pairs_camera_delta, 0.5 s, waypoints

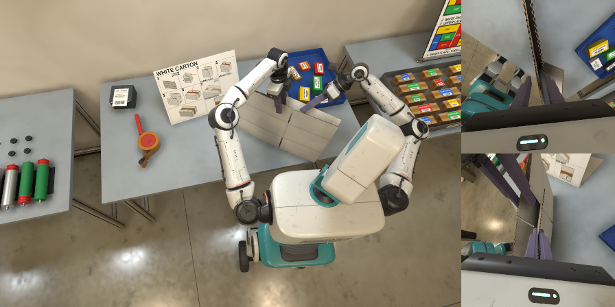R 322 -194 1169, -65 45 61, 42 -45 79, 3. L 220 -203 1156, 22 52 82, 49 -79 37, 36. Base. Camera 1264, 1 -42 -91

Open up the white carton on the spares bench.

R: position x=+0 y=+0 z=+0 rotation rx=+0.0 ry=-0.3 rz=+0.1 grip=-3 | L: position x=+0 y=+0 z=+0 grip=-36 | base forward=+0 left=+0 turn_left=+0.0
